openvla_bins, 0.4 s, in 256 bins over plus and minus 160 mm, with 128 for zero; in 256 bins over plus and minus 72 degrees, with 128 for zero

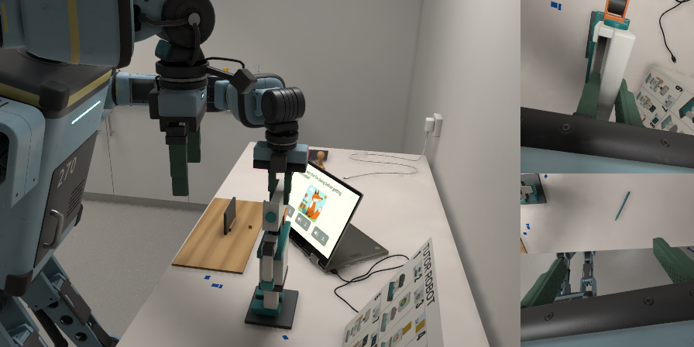R -103 -6 698, -1 92 39, -2 39 -92, 110. L 42 53 1077, -2 92 38, 98 9 -17, 19. Base. Camera 757, 1 -92 -39

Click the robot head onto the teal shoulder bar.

128 128 128 128 128 128 255 128 135 131 128 128 128 1 128 128 128
